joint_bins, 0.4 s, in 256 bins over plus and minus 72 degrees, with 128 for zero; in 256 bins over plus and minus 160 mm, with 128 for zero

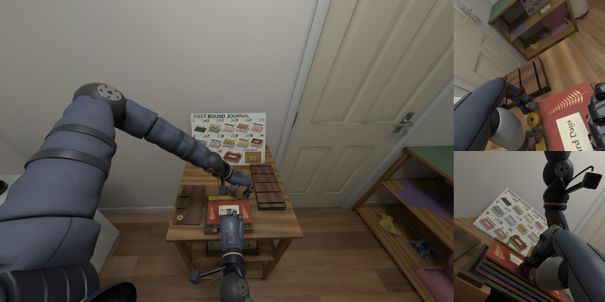R joints -12 0 -54 110 -69 -36 57, 398 120 77, 68 26 -69, 65 24 73, 0, tips 13 49 121, 21 51 126, 4 53 126, -13 51 122, -28 53 109. L joints 111 31 -144 107 83 -9 21, 506 95 90, 0 0 -100, -52 85 0, 29, tips 16 -25 124, 24 -69 125, 6 -69 125, -10 -40 66, -21 -39 59. Torso joints 758. Base. Camera 131 25 631, 74 25 -63, 32 -95 0

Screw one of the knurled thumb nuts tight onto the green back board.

128 128 128 128 128 128 128 0 128 128 128 128 128 128 128 128 128 128 128 128 128 128 128 115 139 148 133 91 105 165 77 128 128 128 128 128 128 128 128 128 128 128 128 128 128 128 128 128 128 128
